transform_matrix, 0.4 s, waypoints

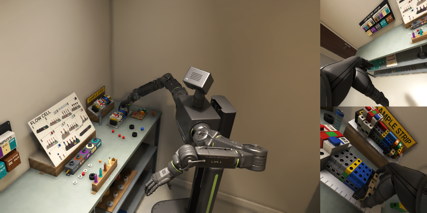R 385 -675 42, 2 -1 -100, 84 -54 2, 49, tips 12 -1 105, 13 84 105, 5 37 53, -9 36 47, -18 35 43. L 359 469 350, 0 0 -100, -100 0 0, 81, tips 13 10 103, 18 -89 104, 3 -90 105, -11 -90 102, -24 -88 86. Base. Camera 589 1232 1193, -22 -84 -49, -97 21 8
right matrix: 0.542 0.840 0.019 0.385 0.841 -0.542 -0.010 -0.675 0.002 0.021 -1.000 0.042; gripper: 0.049; thumb: 0.012 -0.001 0.105; index: 0.013 0.084 0.105; middle: 0.005 0.037 0.053; ring: -0.009 0.036 0.047; little: -0.018 0.035 0.043
left matrix: 0.000 -1.000 0.001 0.359 -1.000 0.000 -0.004 0.469 0.004 -0.001 -1.000 0.350; gripper: 0.081; thumb: 0.013 0.010 0.103; index: 0.018 -0.089 0.104; middle: 0.003 -0.090 0.105; ring: -0.011 -0.090 0.102; little: -0.024 -0.088 0.086
base: 0.000 0.000 0.000

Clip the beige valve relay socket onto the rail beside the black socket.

right matrix: 0.536 0.844 0.015 0.387 0.844 -0.536 -0.011 -0.677 -0.001 0.018 -1.000 0.044; gripper: 0.050; thumb: 0.012 -0.002 0.105; index: 0.013 0.085 0.105; middle: 0.005 0.037 0.052
left matrix: 0.000 -1.000 -0.002 0.362 -1.000 0.000 0.000 0.465 0.000 0.002 -1.000 0.351
